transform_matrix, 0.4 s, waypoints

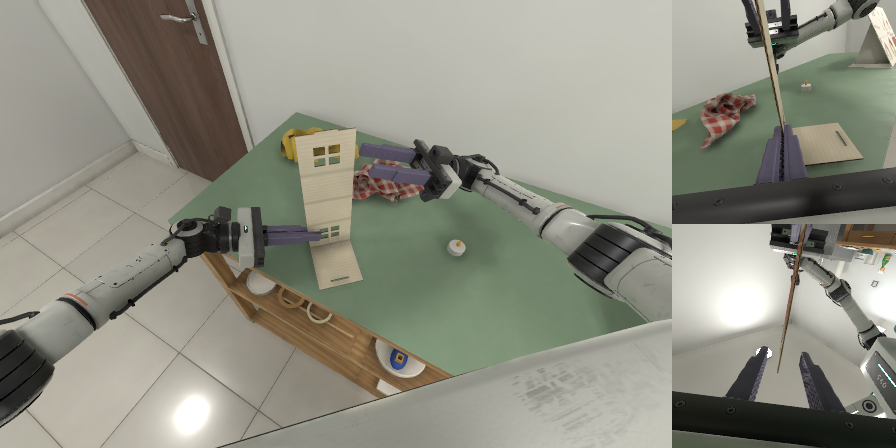R 514 -178 1025, 0 94 34, -100 0 0, 50. L 515 -61 834, 0 -96 -26, -100 0 0, 2. Base. Head -14 52. Camera 143 -18 1348, 60 -15 -79, -24 -97 0
right matrix: 0.002 -1.000 -0.001 0.514 0.341 0.000 0.940 -0.178 -0.940 -0.002 0.341 1.025; gripper: 0.050
left matrix: 0.001 -1.000 -0.001 0.515 -0.262 0.001 -0.965 -0.061 0.965 0.001 -0.262 0.834; gripper: 0.002
base: 0.000 0.000 0.000
head: -0.245 0.909

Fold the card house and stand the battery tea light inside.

right matrix: -0.001 -1.000 0.002 0.514 0.344 0.001 0.939 -0.130 -0.939 0.001 0.344 1.043
left matrix: -0.001 -1.000 -0.001 0.515 -0.263 0.001 -0.965 -0.061 0.965 -0.001 -0.263 0.834; gripper: 0.000
head: -0.244 0.908
